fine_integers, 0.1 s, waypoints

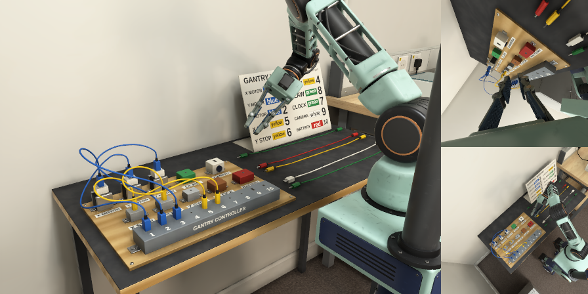R 489 -4 167, -9 77 -63, -66 -52 -54, 21. Base. Camera -309 676 514, 76 -53 -37, -58 -82 -1
48879,-423,16692,-21670,7719,4819,2084,0,0,0

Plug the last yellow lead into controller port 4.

48929,-4003,13091,-20326,11228,6116,2085,36,-36,1
